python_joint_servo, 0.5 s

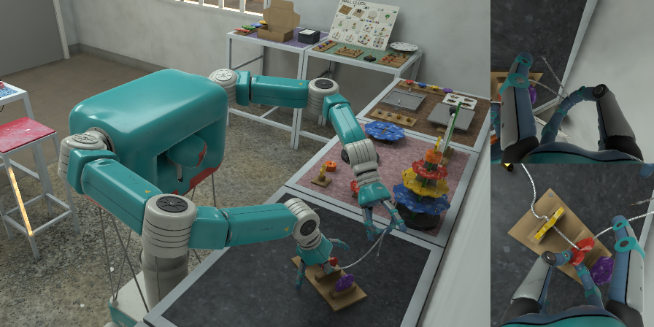R joints 90 33 -86 77 93 -49 90, 572 -11 52, 22 40 -89, 88 -48 0, 3, tips 0 -7 123, 75 0 122, 0 9 123, -81 0 120. L joints 86 46 -79 79 -105 34 111, 679 103 132, 60 -47 -65, 62 78 2, 0, tips 0 4 112, 75 0 121, 0 -4 113, -75 0 122. Torso joints 337. Base. Camera 796 -757 817, -45 72 -53, 84 55 3
right.servo_j([1.573, 0.575, -1.506, 1.349, 1.631, -0.864, 1.578])
right.gripper.move(0.003)
right.move_thumb(0.000, -0.007, 0.123)
right.move_index(0.075, 0.000, 0.122)
right.move_middle(0.000, 0.009, 0.123)
right.move_ring(-0.081, 0.000, 0.120)
left.servo_j([1.496, 0.809, -1.384, 1.387, -1.827, 0.592, 1.942])
left.gripper.move(0.000)
left.move_thumb(0.000, 0.004, 0.112)
left.move_index(0.075, 0.000, 0.121)
left.move_middle(0.000, -0.004, 0.113)
left.move_ring(-0.075, 0.000, 0.122)
torso.move(0.337)
base.move(0.000, 0.000, 0.000)

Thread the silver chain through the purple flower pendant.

right.servo_j([1.574, 0.575, -1.506, 1.350, 1.630, -0.863, 1.580])
right.gripper.move(0.022)
right.move_thumb(0.000, -0.018, 0.123)
right.move_index(0.089, 0.000, 0.114)
right.move_middle(0.000, 0.017, 0.123)
right.move_ring(-0.092, 0.000, 0.113)
left.move_thumb(0.000, -0.004, 0.106)
left.move_index(0.076, 0.000, 0.121)
left.move_middle(0.000, 0.007, 0.105)
